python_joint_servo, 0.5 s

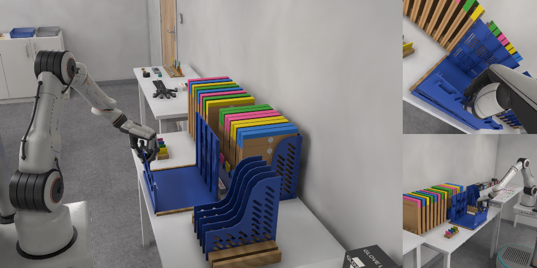R joints -66 29 103 -71 63 86, 430 466 158, 6 -14 -99, 100 -7 7, 0, tips 22 56 177, 35 75 178, 9 77 178, -15 61 79, -31 60 72. Torso joints 538. Base. Camera 229 -1006 958, 26 87 -42, 96 -29 0
arm.servo_j([-1.147, 0.510, 1.796, -1.238, 1.097, 1.505])
arm.gripper.move(0.000)
arm.move_thumb(0.022, 0.056, 0.177)
arm.move_index(0.035, 0.075, 0.178)
arm.move_middle(0.009, 0.077, 0.178)
arm.move_ring(-0.015, 0.061, 0.079)
arm.move_little(-0.031, 0.060, 0.072)
torso.move(0.538)
base.move(0.000, 0.000, 0.000)

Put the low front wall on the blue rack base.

arm.servo_j([-1.154, 0.594, 1.706, -1.239, 1.171, 1.432])
arm.move_thumb(0.025, 0.078, 0.169)
arm.move_index(0.032, 0.065, 0.174)
arm.move_middle(0.008, 0.065, 0.172)
arm.move_ring(-0.015, 0.062, 0.079)
